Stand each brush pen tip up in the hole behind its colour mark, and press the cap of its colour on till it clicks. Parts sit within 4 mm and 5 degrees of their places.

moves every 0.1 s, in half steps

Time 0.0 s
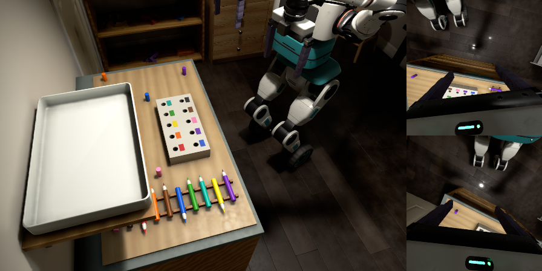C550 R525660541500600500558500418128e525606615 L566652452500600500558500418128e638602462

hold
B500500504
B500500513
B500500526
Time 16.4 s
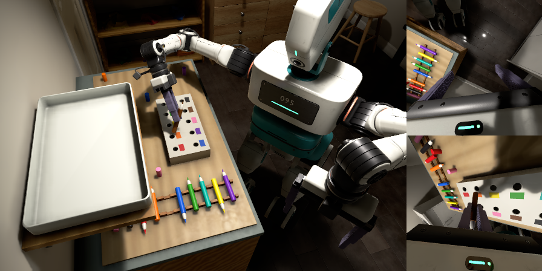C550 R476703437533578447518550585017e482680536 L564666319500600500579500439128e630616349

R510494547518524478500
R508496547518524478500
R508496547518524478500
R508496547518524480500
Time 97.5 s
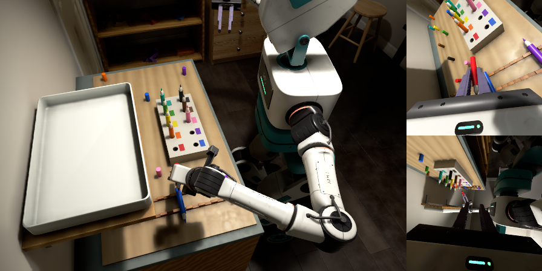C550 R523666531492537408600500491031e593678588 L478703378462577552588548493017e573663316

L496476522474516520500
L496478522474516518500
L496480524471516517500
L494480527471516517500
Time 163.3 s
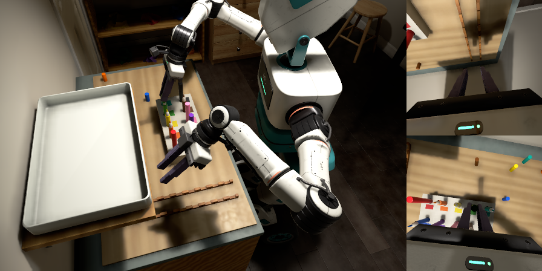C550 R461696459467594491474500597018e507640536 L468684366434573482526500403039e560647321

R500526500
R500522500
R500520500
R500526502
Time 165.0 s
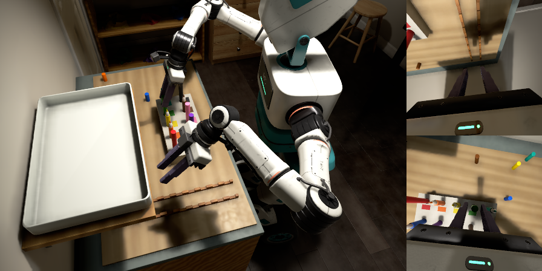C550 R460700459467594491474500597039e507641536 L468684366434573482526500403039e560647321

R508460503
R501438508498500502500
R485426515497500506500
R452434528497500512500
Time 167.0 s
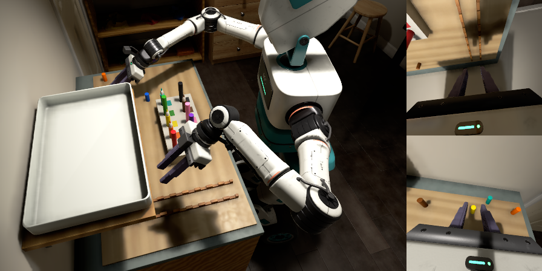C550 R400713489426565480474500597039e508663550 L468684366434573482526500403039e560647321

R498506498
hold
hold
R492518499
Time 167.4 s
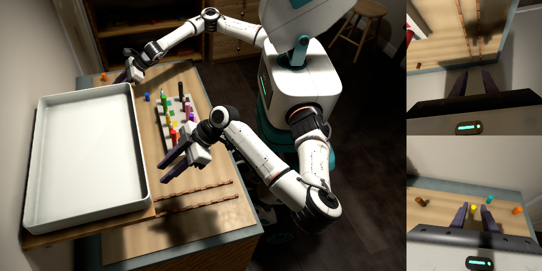C550 R400714489426564480474500597039e508664550 L468684366434573482526500403039e560647321

R484534495
R479544494
R482540496
R488530497
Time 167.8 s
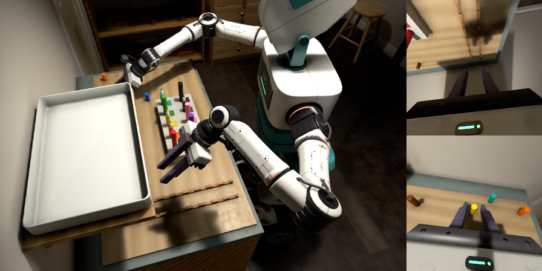C550 R396722488426564480474500596039e506668546 L468684366434573482526500403039e560647321

R492518499
R496510498
hold
hold
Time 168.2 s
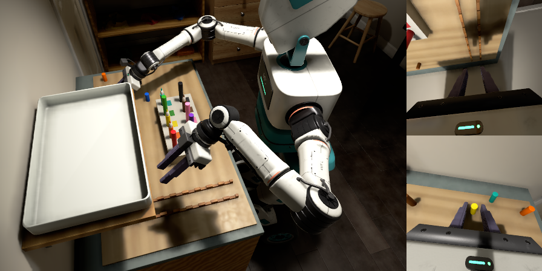C550 R395725488426564480474500596039e505670544 L468684366434573482526500403039e560647321

R500498500500500500461
hold
R498500500
hold
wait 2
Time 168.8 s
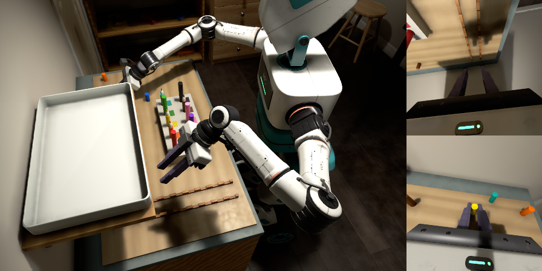C550 R394725488426564480474500597018e505670544 L468684366434573482526500403039e560647321

hold
hold
R500486500
R504468498
R519450490
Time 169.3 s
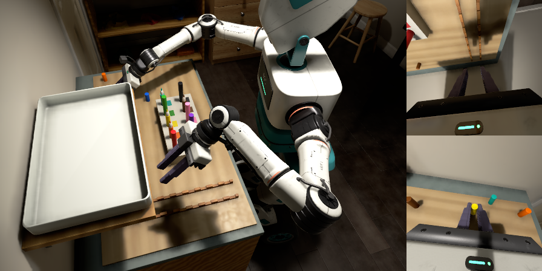C550 R395720487426564480474500596018e505668545 L468684366434573482526500403039e560647321

R536442479
R553440467
R568444458e509462515
R576452453e509462511
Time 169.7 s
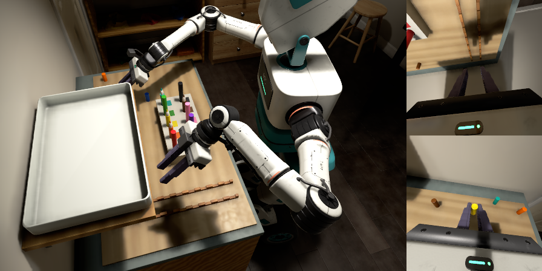C550 R408707479426564480474500597018e507661549 L468684366434573482526500403039e560647321

R580458453
R580462453
R582462448
R582464448
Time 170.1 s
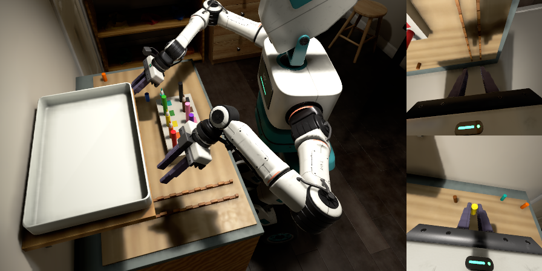C550 R426699468426564480474500597018e509655549 L468684366434573482526500403039e560647321

R582466448e498468482
R582466448e498464478
R584466448
R584468448
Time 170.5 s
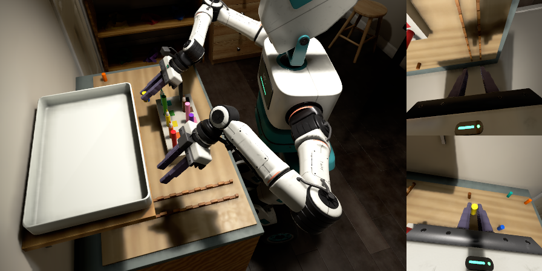C550 R444691457426564480474500597018e508648545 L468684366434573482526500403039e560647321

R582472450
R578474453
R570480455e496470456
R555494465e497476464
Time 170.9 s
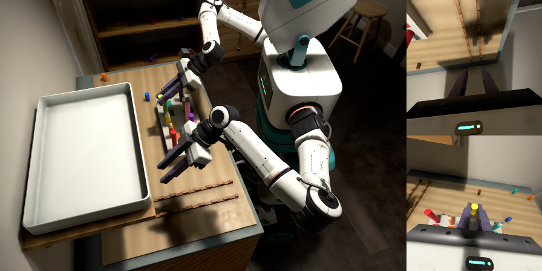C550 R458687447426564480474500597018e507642536 L468684366434573482526500403039e560647321

R538504476
R519504488
hold
R500500500
hold
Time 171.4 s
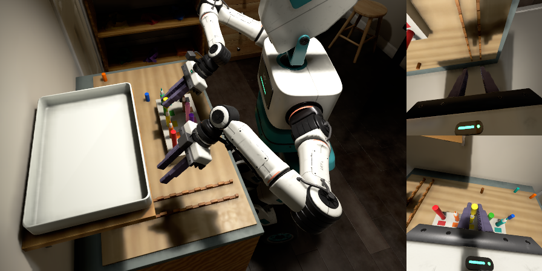C550 R463687444426564480474500597018e506640532 L468684366434573482526500403039e560647321

R500504500
R500516500
R500530500
R498538500
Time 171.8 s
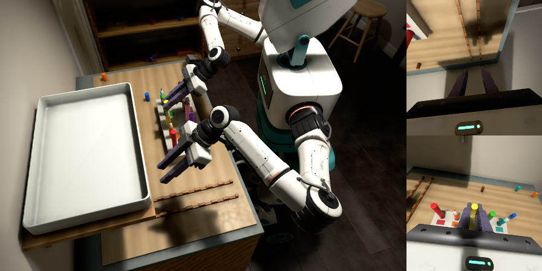C550 R463690444426564480474500597018e505642532 L468684366434573482526500403039e560647321

R500538500
R502532500
R500526500
R500522500
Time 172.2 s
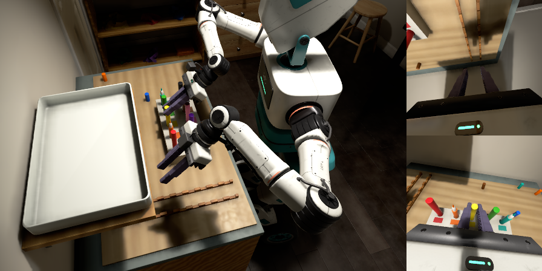C550 R463698444426564480474500596018e504646532 L468684366434573482526500403039e560647321

R500520500
R500526502
R500530502
R500530502
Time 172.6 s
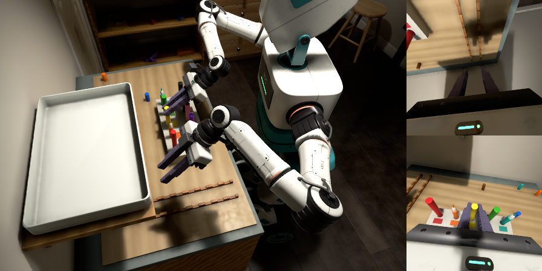C550 R463698444424562479474500597018e504647532 L469684366434573482526500403039e560647321

hold
R502520502
R502510502501500492521
R502508502501500494500
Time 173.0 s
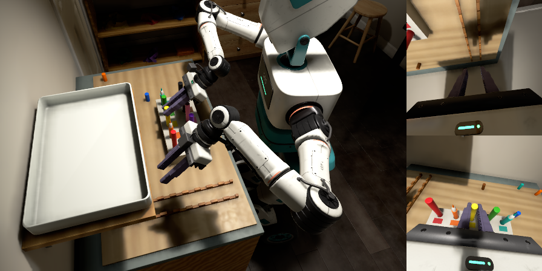C550 R463698444425563480474500597018e504647532 L468684366434573482526500403039e560647321

R502506502
hold
hold
hold
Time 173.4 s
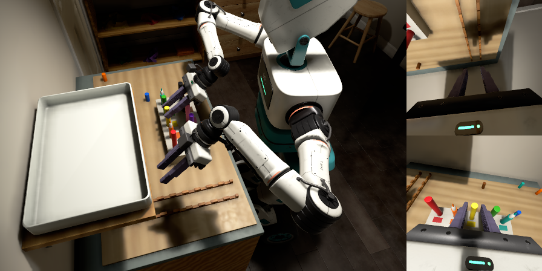C550 R463699444426564480474500597039e504647532 L468684366434573482526500403039e560647321

hold
hold
R510486503e506484501
R519468506
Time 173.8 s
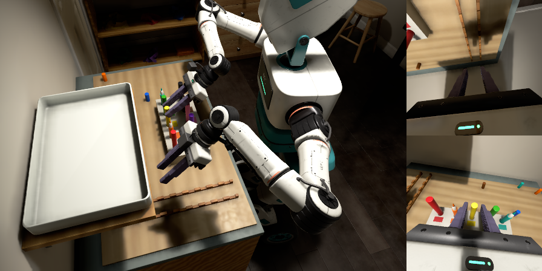C550 R465697445426564480474500597039e504646532 L468684366434573482526500403039e560647321

R500454500500500496500
R469452495499500492500
R435474496501500490500
R414500500501500488500
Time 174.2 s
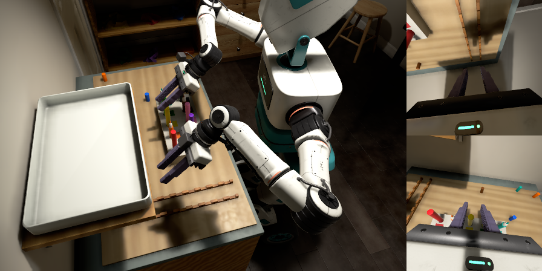C550 R456689444430569480474501597039e505643533 L468684366434573482526500403039e560647321

R404522505501500488500
R404534507501498490500e489526489
R408544506503498490500e488526483
R412548504503498490500
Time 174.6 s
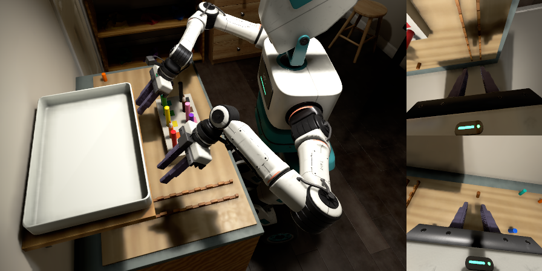C550 R435697446437575481474502596039e503648530 L468684366434573482526500403039e560647321

R413552498503500492500
R417556492505500491500
R422556487505500491500
R432552486505500493500
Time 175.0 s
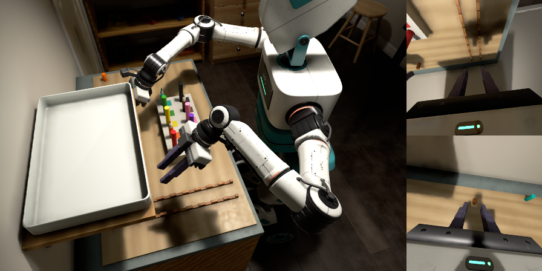C550 R419707445443580483474502596039e500656519 L468684366434573482526500403039e560647321

R449542489504500496500
R465530491502500498500
R482516496
R494504497
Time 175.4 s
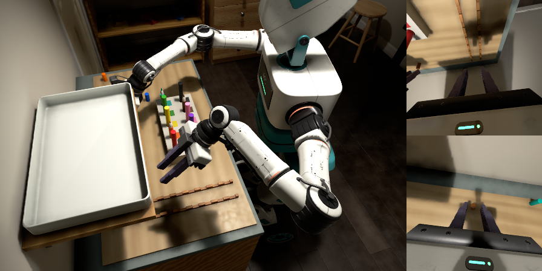C550 R411714443445582485474501597039e499661509 L468684366434573482526500403039e560647321

hold
hold
R494520499
R488538495
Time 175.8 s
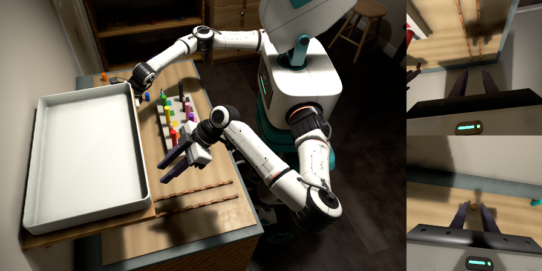C550 R410717443445582485474501597039e499661509 L468684366434573482526500403039e560647321

R488546495502500500500
R488542495
R492534497
R494522499
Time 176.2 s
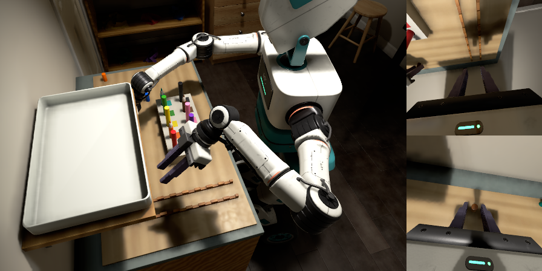C550 R408724442445582485474500597039e499666505 L468684366434573482526500403039e560647321

hold
R498502500
R498500500500500500461
hold
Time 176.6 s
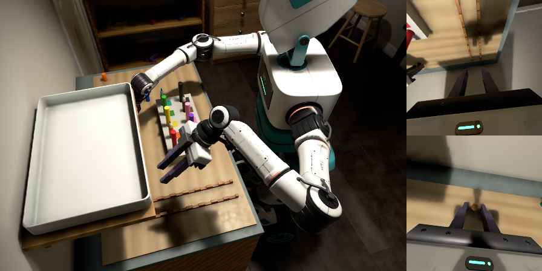C550 R407726442445582485474500596039e499667504 L468684366434573482526500403039e560647321

hold
hold
R500500500
hold
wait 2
